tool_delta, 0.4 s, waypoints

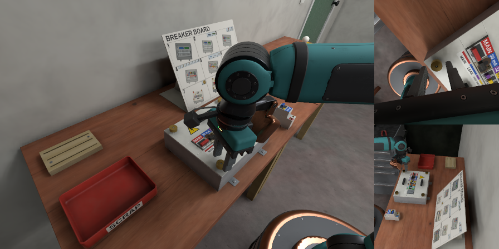R 97 360 289, 0 100 0, -37 0 93, 38. Base. Camera 460, 2 66 75, 100 -3 0

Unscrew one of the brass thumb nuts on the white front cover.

R501500516 B500500500
